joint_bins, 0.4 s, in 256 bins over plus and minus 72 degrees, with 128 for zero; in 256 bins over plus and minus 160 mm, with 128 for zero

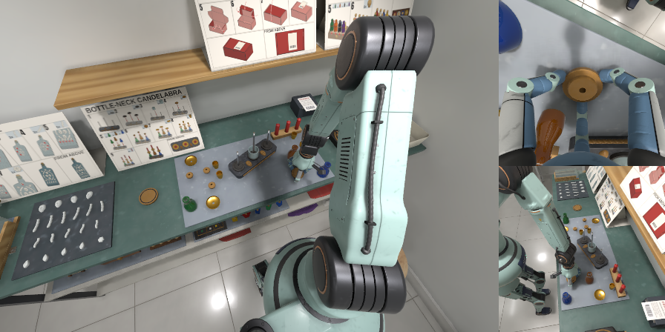R joints 25 39 121 9 15 -114, 361 -175 24, 0 0 -100, 15 99 0, 51, tips 0 -33 146, 30 17 146, -29 17 146. Torso joints 306. Base. Head -20 57. Camera 36 186 746, 51 -19 -84, -35 -94 0

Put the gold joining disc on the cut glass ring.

126 119 129 124 136 134 66 128 128 128 128 128 128 128 128 128 128 128 128 128 128 128
